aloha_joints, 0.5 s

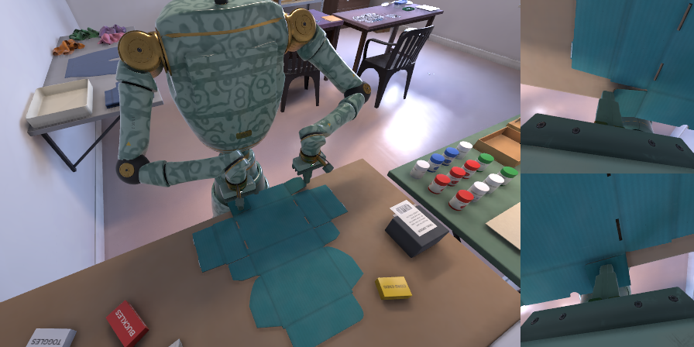R joints 39 28 -76 110 75 -111 112, 311 -89 20, 1 0 -100, -1 -100 0, 0. L joints 39 44 -73 119 79 -108 105, 311 185 37, 0 4 -100, 1 -100 -4, 0. Torso joints 378. Base. Camera 811 -208 723, -64 26 -72, 39 92 -2
[0.678, 0.768, -1.272, 2.074, 1.372, -1.892, 1.831, 0.00, 0.684, 0.490, -1.331, 1.927, 1.317, -1.945, 1.957, 0.00, 0.378, 0.000, 0.000, 0.000]

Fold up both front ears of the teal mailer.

[0.777, 0.618, -1.317, 2.088, 1.501, -2.043, 2.036, 0.00, 0.674, 0.483, -1.333, 1.910, 1.298, -1.921, 1.939, 0.00, 0.378, 0.000, 0.000, -0.001]
